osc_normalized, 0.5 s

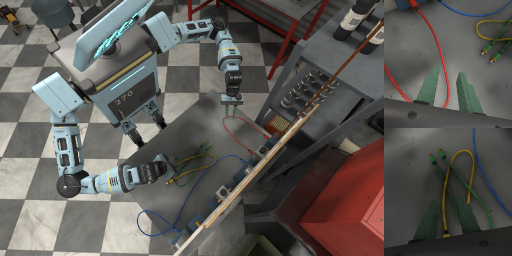R 449 -55 135, 8 66 -74, 99 -12 -1, 29. L 457 323 129, 45 -45 -77, -70 -71 1, 29. Base. Camera 717 -178 1096, -33 28 -90, 69 72 -3

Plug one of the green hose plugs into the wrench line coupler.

[0.111, 0.686, -0.087, 0.014, -0.001, 0.334, 0.48, -0.270, 0.085, -0.023, -0.016, -0.010, -0.216, 0.48, 0.000, 0.000, 0.000]
